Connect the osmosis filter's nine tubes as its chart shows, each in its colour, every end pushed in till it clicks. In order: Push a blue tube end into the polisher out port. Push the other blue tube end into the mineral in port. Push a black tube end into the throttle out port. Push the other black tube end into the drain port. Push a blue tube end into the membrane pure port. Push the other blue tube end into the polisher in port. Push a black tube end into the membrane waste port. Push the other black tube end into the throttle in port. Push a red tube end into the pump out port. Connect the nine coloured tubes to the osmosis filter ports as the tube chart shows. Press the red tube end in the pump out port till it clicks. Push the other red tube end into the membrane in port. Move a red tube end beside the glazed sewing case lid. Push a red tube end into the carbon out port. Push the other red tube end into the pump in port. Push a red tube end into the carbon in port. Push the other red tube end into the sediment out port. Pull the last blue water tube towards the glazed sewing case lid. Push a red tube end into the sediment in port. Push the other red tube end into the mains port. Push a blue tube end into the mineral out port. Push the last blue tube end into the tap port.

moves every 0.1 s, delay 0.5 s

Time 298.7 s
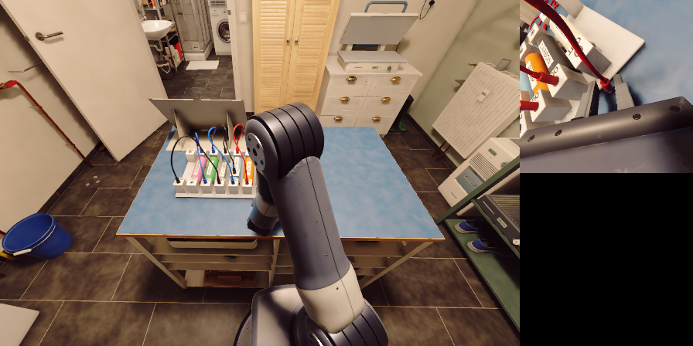C548 R516670366519561577583531454025e512550309

hold
hold
hold
R501496499
R501491499501499501500
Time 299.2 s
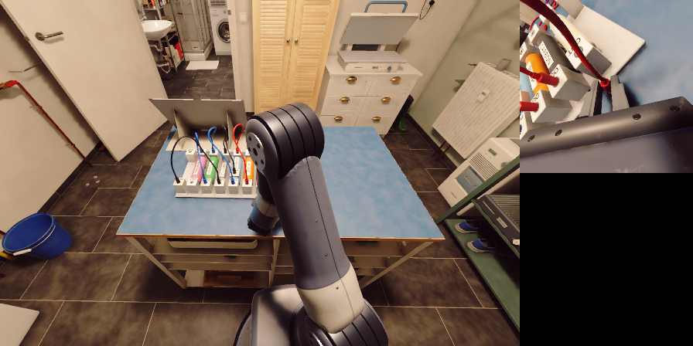C548 R516670366519561577583532454014e512550309

R501483499502499502500
R501476500502498502500
R502469503500496501500
R504465507499494501500
R505465510497491500500
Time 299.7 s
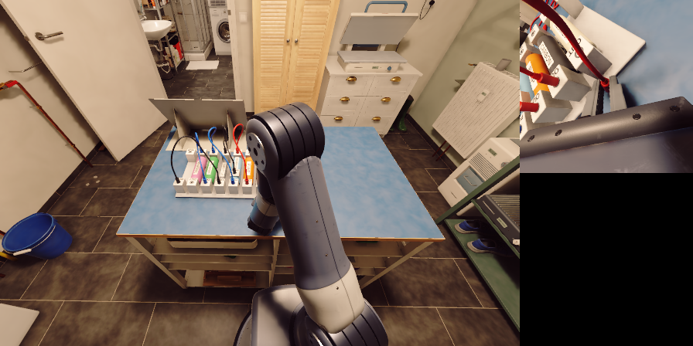C548 R516669366519561577583531454012e513549308

R506468513495488499500
R506472516495486498500
R506477517495484497500
R505482517495483497500
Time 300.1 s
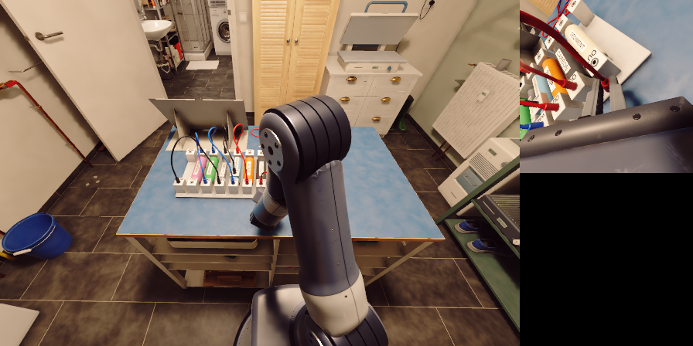C548 R516659366515561578584534458012e519542300

R505486516495483497500
R504489515496483496500
R504490515497483497500
R503492515498483498500
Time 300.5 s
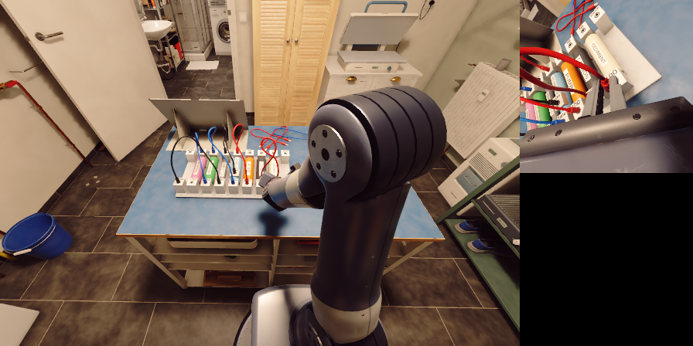C548 R518646372502565576591531471012e532534288

R502493515500482498500
R501493514501482498500
R500494513501482498500
R499495513501482498500
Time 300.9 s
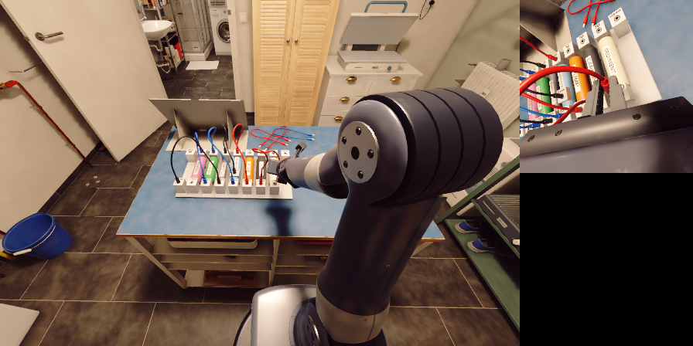C548 R519640379487571569597524493012e537533285

R498496512502482499500
R496497512502483500500
R495497512503483500500
R493498512503482500500
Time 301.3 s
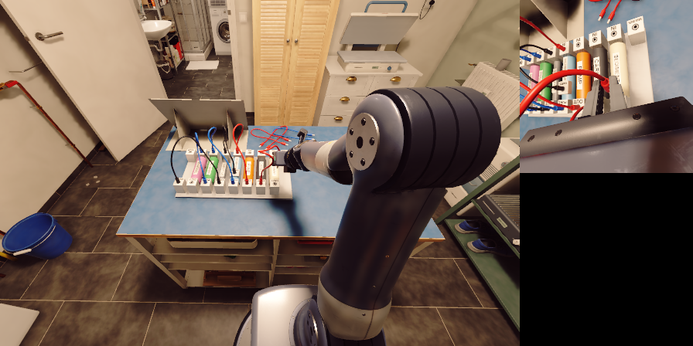C548 R520637386471573563596522519012e541534289

R493499512504483500500
R491500512504483500500
R489500511505483501500
R487501511505483501500
